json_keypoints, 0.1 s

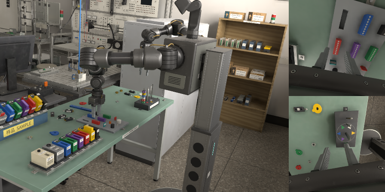R 504 -321 242, 0 0 -100, -97 -24 0, 39. L 509 219 75, 0 0 -100, 5 -100 0, 41. Base. Camera -517 1531 761, 45 -84 -31, -86 -50 9
{"right": {"points": [504.2, -321.3, 362.3, 532.3, -314.5, 242.2, 475.4, -328.4, 242.4]}, "left": {"points": [509.5, 218.7, 194.7, 510.8, 188.4, 74.7, 507.8, 249.1, 74.7]}, "base": [0.0, 0.0, 0.000]}

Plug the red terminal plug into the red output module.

{"right": {"points": [504.2, -320.9, 362.4, 532.3, -314.2, 242.3, 475.4, -328.1, 242.5]}, "left": {"points": [509.5, 218.7, 187.5, 511.0, 188.4, 67.5, 508.0, 249.1, 67.5]}}
